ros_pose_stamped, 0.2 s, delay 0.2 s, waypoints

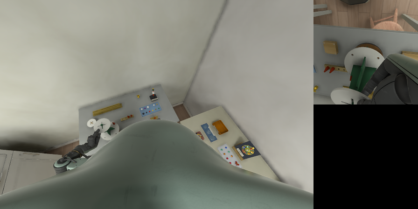R 302 426 1022, 98 -20 -7, -5 10 -99, 0, tips 20 45 148, 22 67 150, 8 54 75, -13 51 67. Base. Camera 96 0 1788, 49 0 -87, -1 -100 0
pose: {position: {x: 0.3024, y: 0.4255, z: 1.0223}, orientation: {x: -0.436, y: 0.586, z: -0.511, w: 0.453}}
gripper: {position: 0.0000}
thumb: {thumb_x: 0.0201, thumb_y: 0.0447, thumb_z: 0.1479}
index: {index_x: 0.0219, index_y: 0.0667, index_z: 0.1497}
middle: {middle_x: 0.0082, middle_y: 0.0543, middle_z: 0.0754}
ring: {ring_x: -0.0134, ring_y: 0.0514, ring_z: 0.0674}
base: {forward: 0.0000, left: 0.0000, turn_left: 0.000}

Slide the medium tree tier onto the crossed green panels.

pose: {position: {x: 0.3025, y: 0.4251, z: 1.0224}, orientation: {x: -0.436, y: 0.586, z: -0.511, w: 0.453}}
gripper: {position: 0.0030}
thumb: {thumb_x: 0.0203, thumb_y: 0.0407, thumb_z: 0.1478}
index: {index_x: 0.0208, index_y: 0.0712, index_z: 0.1497}
middle: {middle_x: 0.0082, middle_y: 0.0535, middle_z: 0.0755}
base: {forward: 0.0000, left: 0.0000, turn_left: 0.001}
